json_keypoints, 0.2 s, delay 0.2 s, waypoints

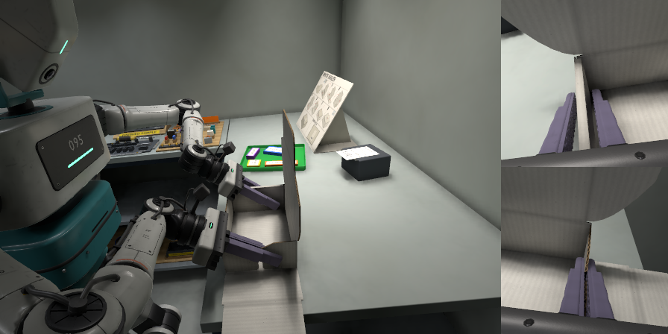R 529 -90 35, 88 -2 -48, -3 -100 0, 3. L 549 145 26, 80 0 -60, -2 -100 -3, 24. Base. Camera 509 -562 467, -2 91 -42, 100 -2 -10
{"right": {"points": [423.6, -87.6, 93.1, 529.1, -79.1, 35.4, 528.5, -101.7, 35.4]}, "left": {"points": [453.2, 145.3, 99.0, 548.3, 123.7, 25.7, 549.3, 167.3, 27.1]}, "base": [0.0, 0.0, 0.000]}

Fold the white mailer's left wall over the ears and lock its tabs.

{"right": {"points": [424.3, -86.9, 94.0, 529.1, -78.8, 35.4, 528.8, -98.9, 35.5]}, "left": {"points": [452.4, 146.9, 98.6, 550.5, 123.7, 29.9, 551.1, 167.3, 29.9]}, "base": [0.0, 0.1, 0.000]}
